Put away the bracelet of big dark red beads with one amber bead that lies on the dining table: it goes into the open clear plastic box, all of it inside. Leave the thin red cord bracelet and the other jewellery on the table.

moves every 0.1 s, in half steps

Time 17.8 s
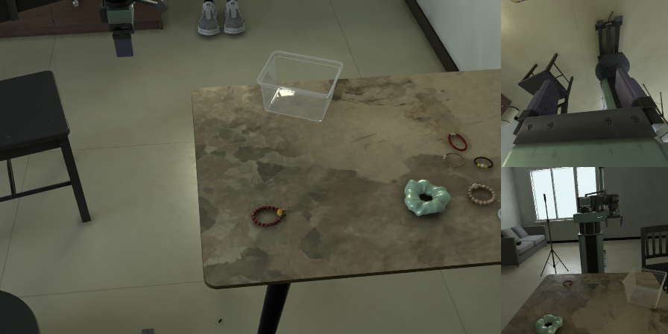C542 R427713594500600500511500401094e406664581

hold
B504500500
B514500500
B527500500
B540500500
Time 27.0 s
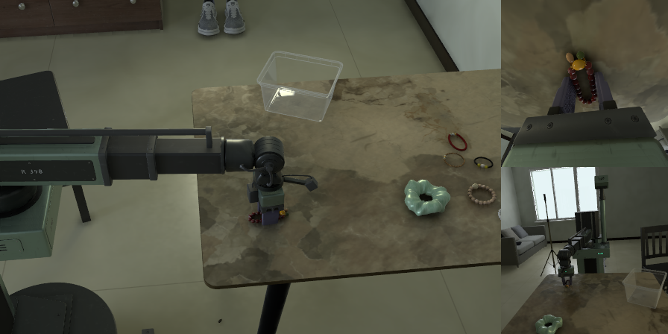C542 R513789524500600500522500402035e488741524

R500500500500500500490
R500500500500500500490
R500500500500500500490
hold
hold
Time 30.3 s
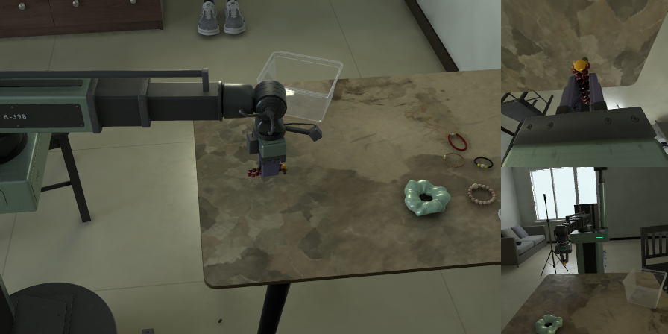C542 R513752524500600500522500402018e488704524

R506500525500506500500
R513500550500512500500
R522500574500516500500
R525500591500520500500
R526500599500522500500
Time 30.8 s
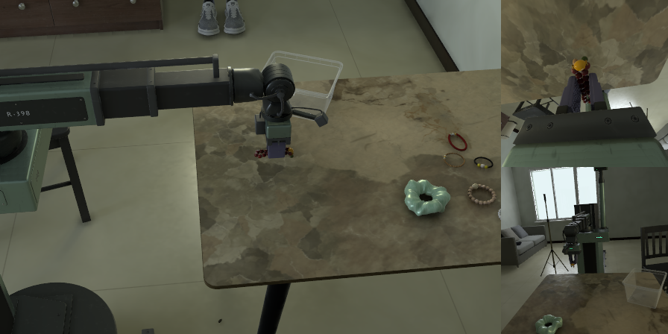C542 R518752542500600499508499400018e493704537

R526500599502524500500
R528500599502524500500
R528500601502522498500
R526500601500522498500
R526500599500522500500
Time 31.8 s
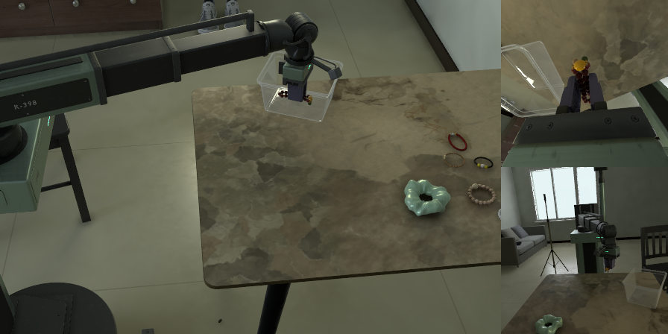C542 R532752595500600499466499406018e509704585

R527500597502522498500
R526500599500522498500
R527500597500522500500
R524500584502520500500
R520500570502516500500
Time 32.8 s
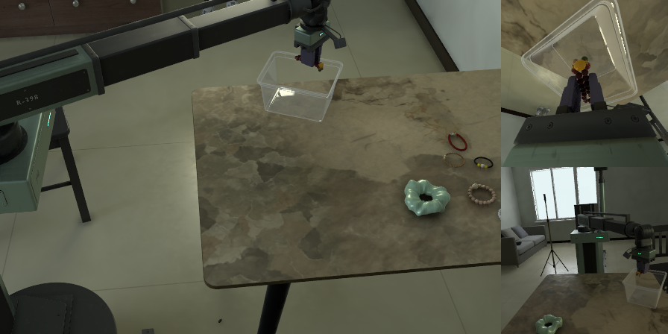C542 R543752636500600500438499421018e522704622

R500498500
hold
R500500500
hold
hold
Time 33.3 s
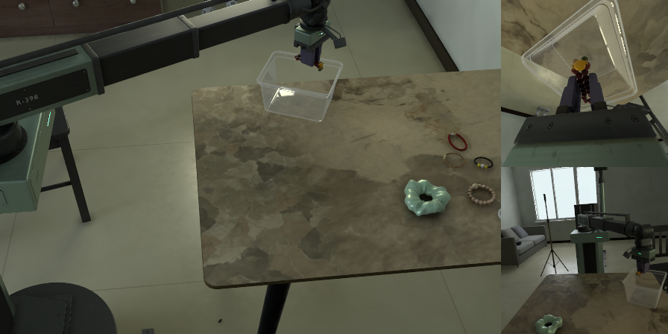C542 R543752636500600500438500421018e522703622

R500500500500502500500
R500502500
R500510500e498512498
R500524500e498524498
R500538500e498536498
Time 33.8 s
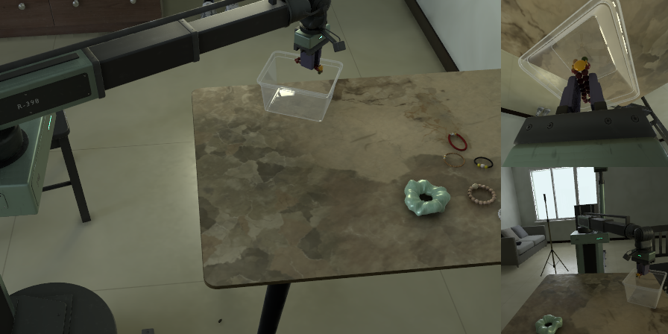C542 R543756636500600500438500422018e522706622

R500548500e498542498
R500556500e498544500
R500556500e500544500
R500556500e500542500
R500558500e500542498
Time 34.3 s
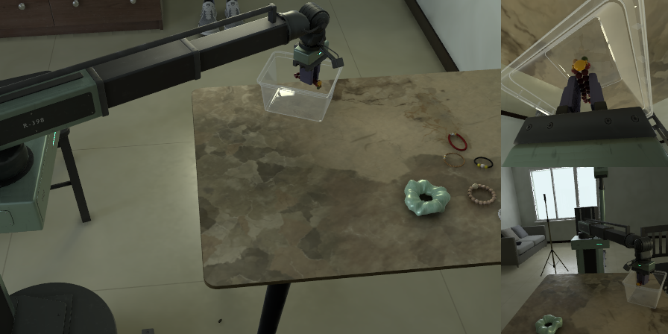C542 R543768636500600500438500422018e522718622

R500554500e500542498
R500556500e500542500
R500556500e500542500
R500556500e500542500
R500556500e500542500
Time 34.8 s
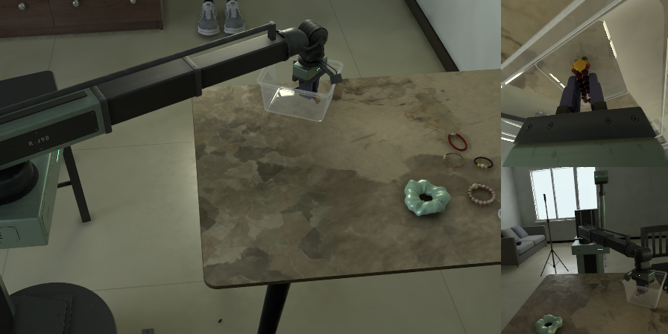C542 R543781636500600500438500422018e522731622

R500552500e500542500
R500540500e500542500
R500524500e500524500
hold
hold
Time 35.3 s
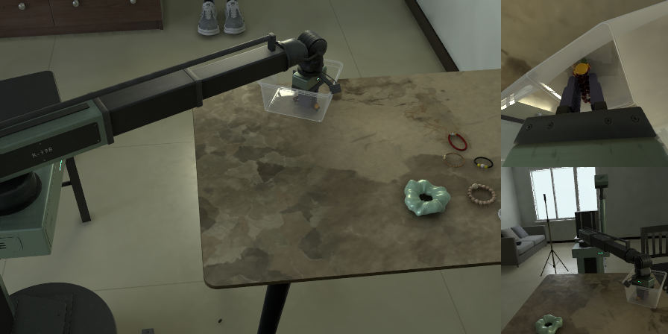C542 R543788636500600500438500422018e522739622

R500498500500500500540
R500500500500500500540
R500500500500500500540
R500500500500500500540
R500500500500500500527
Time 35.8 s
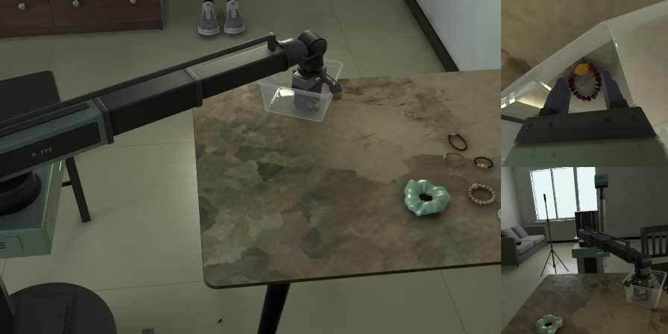C542 R543788636500600500438500422053e522739622

hold
hold
hold
hold
hold
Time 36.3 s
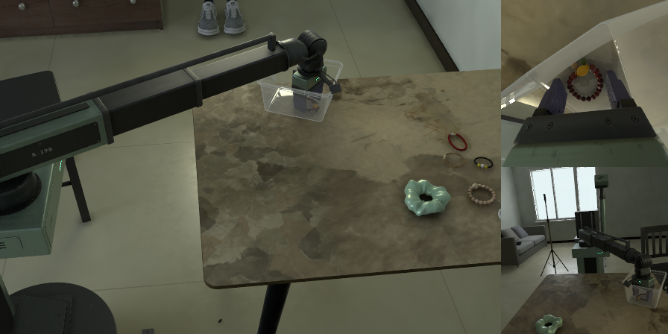C542 R543788635500600500438500422066e522739622

R500498500
R500492500e500492500
R500478500e500478500
R500464500e500464500
R500452500e500458500
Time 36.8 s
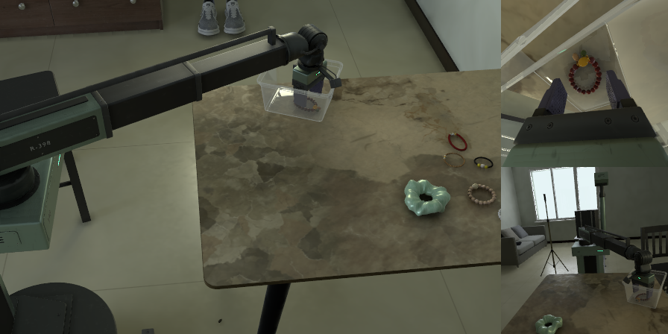C542 R543783636500600500438500422066e522734622

R500444500e500456498
R500442500e500456498
R500444500e498458498
R500444500e498458500
R500442500e498458500
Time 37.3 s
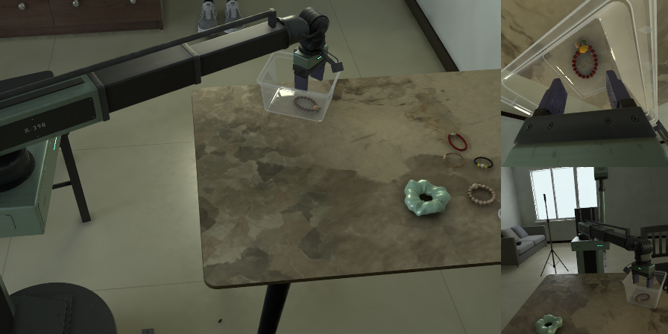C542 R543769635500600500438500422066e522722622

R500444500e498458500
R500444500e500458498
R500446500e500458498
R500444500e500458500
R500450500e498458500
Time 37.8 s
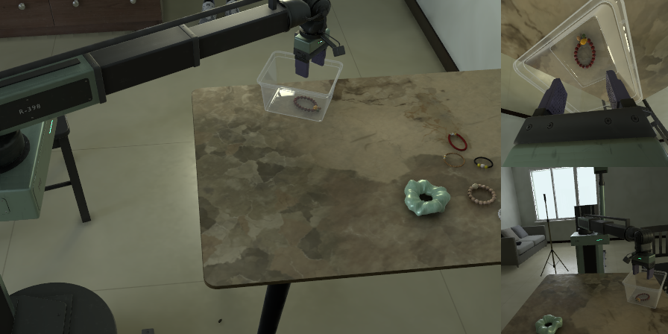C542 R543757635500600500438500422066e522709622

R500460500e498460500
R500476500e500476500
R500494500
hold
hold
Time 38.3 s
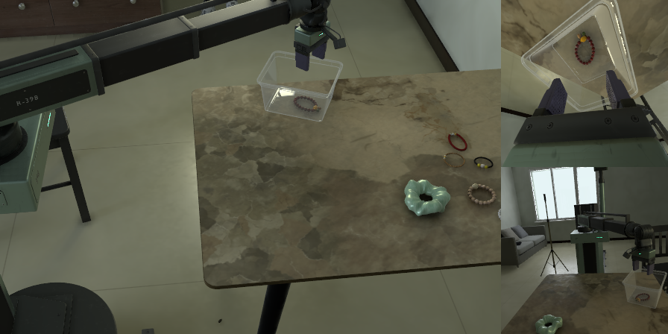C542 R543752635500600500438500422066e522704622

hold
hold
hold
hold
hold
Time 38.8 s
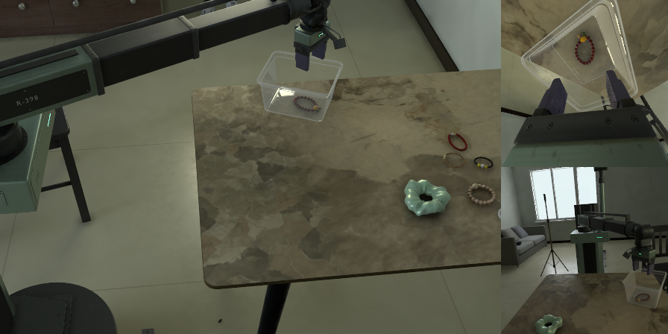C542 R543753635500600500438500422066e522704622

hold
hold
hold
hold
hold
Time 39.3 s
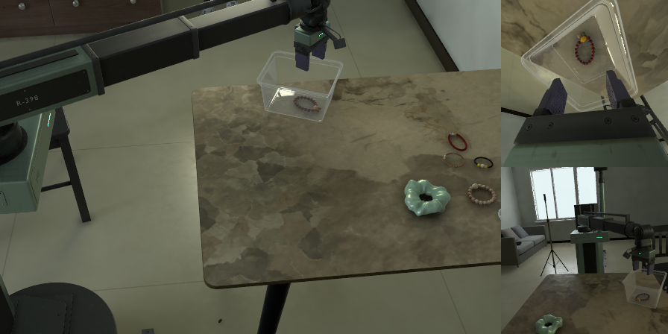C542 R543753635500600500438500422066e522704622

done
